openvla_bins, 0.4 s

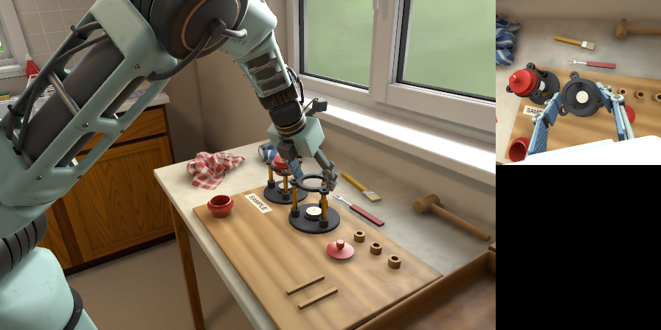R 155 30 845, 38 61 70, 76 22 -60, 78. Camera 529, -8 -90 -42

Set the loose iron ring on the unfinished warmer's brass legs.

129 133 131 128 128 128 128
